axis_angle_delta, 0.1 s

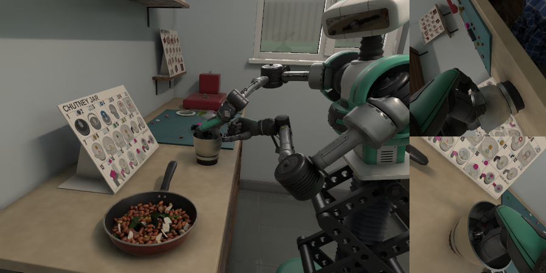R 546 -73 856, -1 -9 -100, 99 -12 0, 26, tips 15 19 125, 15 75 126, 6 43 73, -10 41 65, -21 38 63. L 482 -100 892, 87 40 -30, -41 91 0, 12, tips 14 -28 124, 15 -65 125, 7 -45 63, -10 -43 56, -22 -41 51. Base. Camera 393 934 1244, 15 -94 -32, -98 -17 3

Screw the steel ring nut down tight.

right position: 0.0 0.0 -0.1; rotation: 0.02 0.01 1.00 26.8; gripper: 2.6; thumb: 0.0 -0.1 0.0; index: 0.0 0.0 0.0; middle: 0.0 0.0 0.2; ring: 0.0 -0.1 0.0; little: 0.0 0.1 0.1
left position: 0.1 0.1 0.0; rotation: -0.13 -0.20 0.97 0.4; gripper: 0.0; thumb: 0.6 -3.6 -1.6; index: 0.7 3.5 -1.6; middle: 0.0 0.0 0.0; ring: 0.0 0.0 0.0; little: 0.0 0.0 0.0
base: 0.0 0.0 0.0
